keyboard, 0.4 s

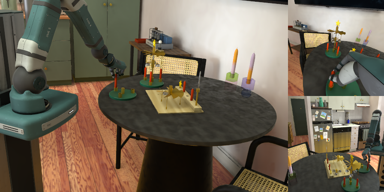R -123 450 1443, -17 85 50, 92 -4 39, 0, tips 16 37 124, 16 58 126, 6 45 63. Base. Camera 1296, 2 36 93, 100 -5 0

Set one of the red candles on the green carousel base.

> r3 s1 x1 thumb 0 -10 3 index -2 9 3
